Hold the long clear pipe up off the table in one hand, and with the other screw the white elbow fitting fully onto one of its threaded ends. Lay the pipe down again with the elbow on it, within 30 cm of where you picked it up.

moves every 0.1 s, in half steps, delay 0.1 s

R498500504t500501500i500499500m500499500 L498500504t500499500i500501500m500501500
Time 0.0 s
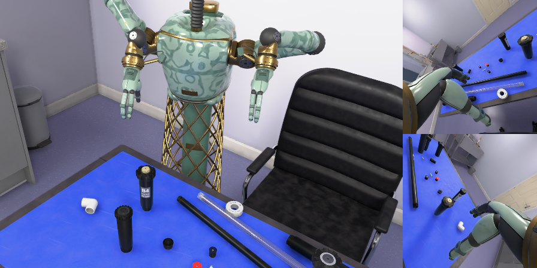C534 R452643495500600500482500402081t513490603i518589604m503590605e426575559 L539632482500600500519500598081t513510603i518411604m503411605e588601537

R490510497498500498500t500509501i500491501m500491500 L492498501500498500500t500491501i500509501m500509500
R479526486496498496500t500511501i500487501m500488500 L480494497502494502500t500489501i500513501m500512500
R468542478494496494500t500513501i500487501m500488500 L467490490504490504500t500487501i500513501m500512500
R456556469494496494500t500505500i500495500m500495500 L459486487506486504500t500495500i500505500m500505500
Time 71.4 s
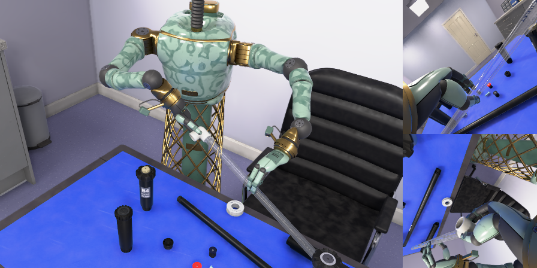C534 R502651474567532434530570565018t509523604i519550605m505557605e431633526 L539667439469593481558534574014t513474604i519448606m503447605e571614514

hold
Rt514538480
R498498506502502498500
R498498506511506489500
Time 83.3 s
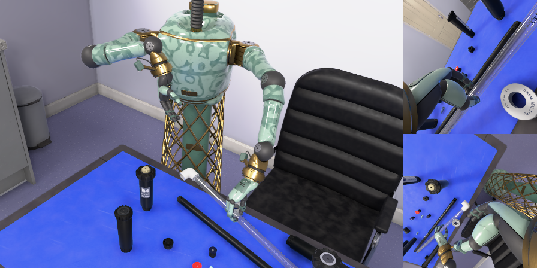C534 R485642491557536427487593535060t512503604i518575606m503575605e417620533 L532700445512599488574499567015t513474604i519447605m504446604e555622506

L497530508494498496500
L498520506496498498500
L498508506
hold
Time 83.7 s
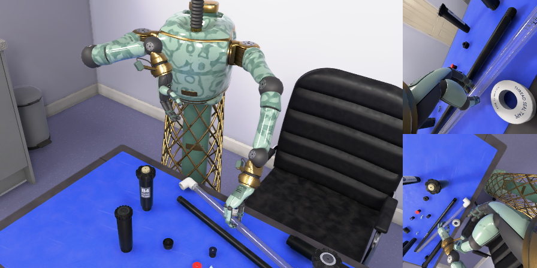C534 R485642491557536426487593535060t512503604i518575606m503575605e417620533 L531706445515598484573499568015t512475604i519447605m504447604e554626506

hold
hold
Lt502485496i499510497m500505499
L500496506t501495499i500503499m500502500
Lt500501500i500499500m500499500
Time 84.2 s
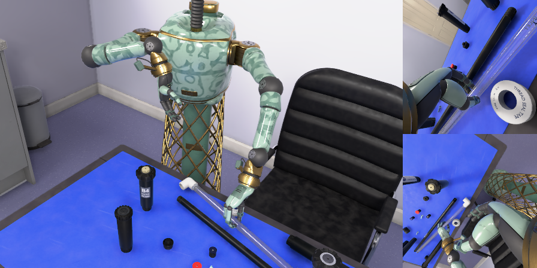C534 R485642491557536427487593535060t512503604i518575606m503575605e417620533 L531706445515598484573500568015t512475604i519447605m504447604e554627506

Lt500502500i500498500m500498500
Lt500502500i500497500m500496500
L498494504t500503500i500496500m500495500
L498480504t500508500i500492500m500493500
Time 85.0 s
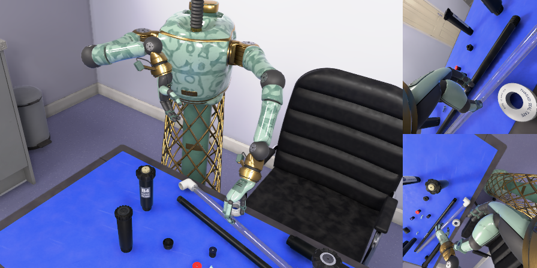C534 R485642491557536427487593535060t512503604i518575606m503575605e417620533 L531698445515598484573500568034t512484605i518437605m504438605e555619507

L500422504
L498436504
L498452504
L500474504
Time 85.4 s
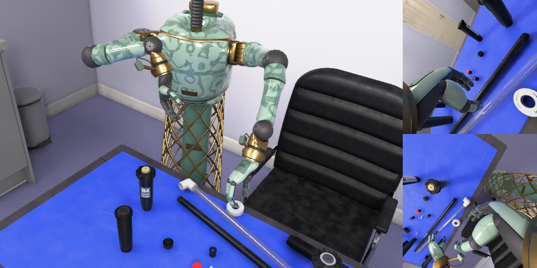C534 R485642491557536426487593535060t512503604i518575606m503575605e417620533 L531682445515598484573500568035t512485605i518437605m504437606e554606509

hold
L500498502
hold
hold
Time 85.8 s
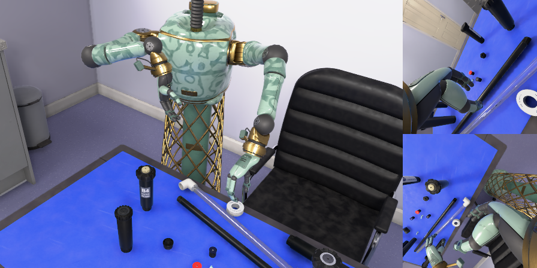C534 R485642491557536427487593535060t512503604i518575606m503575605e417620533 L531679445515598484573499568035t512485605i518437605m504437606e554603510

hold
hold
hold
hold
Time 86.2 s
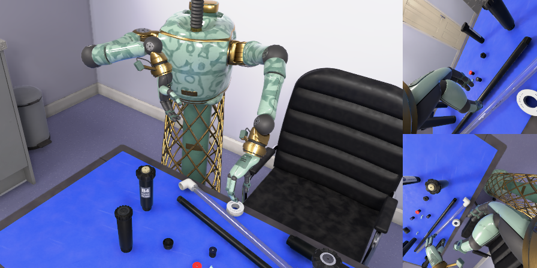C534 R485642491557536427487593535060t512503604i518575606m503575605e417620533 L531679445515598484573499568035t512485605i518437605m504437606e554603510

hold
hold
hold
hold
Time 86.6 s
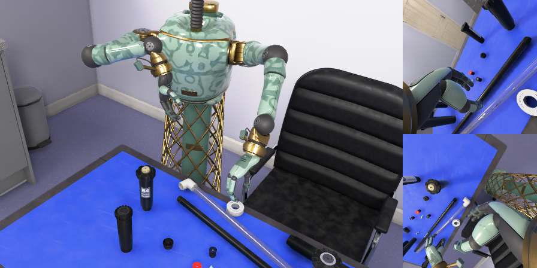C534 R485642491557536427487593535060t512503604i518575606m503575605e417620533 L532679445515598484573499568035t512485605i518437605m504437606e554603510

done
